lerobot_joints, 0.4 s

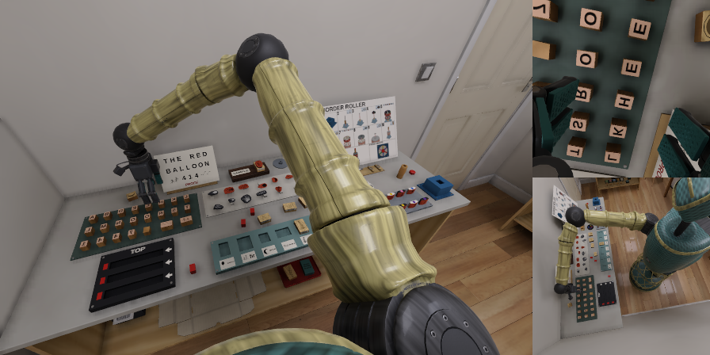R joints 114 22 43 82 122 60 -21, 863 -132 89, -1 0 -100, 89 -46 0, 92. Torso joints 628. Base. Head -40 40. Camera 116 -55 681, 59 -49 -65, -64 -77 0
{"j1.pos": 114.3, "j2.pos": 21.7, "j3.pos": 42.8, "j4.pos": 82.5, "j5.pos": 121.7, "j6.pos": 59.7, "j7.pos": -20.7, "grip.pos": 82, "t1.pos": 627.5, "forward.pos": 0.0, "left.pos": 0.0, "turn_left.pos": 0.0, "pan.pos": -39.9, "tilt.pos": 40.1}

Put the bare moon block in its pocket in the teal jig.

{"j1.pos": 107.1, "j2.pos": 14.0, "j3.pos": 48.2, "j4.pos": 63.5, "j5.pos": 123.8, "j6.pos": 66.5, "j7.pos": -40.3, "grip.pos": 82, "t1.pos": 627.7, "forward.pos": 0.0, "left.pos": 0.0, "turn_left.pos": 0.0, "pan.pos": -39.9, "tilt.pos": 40.1}
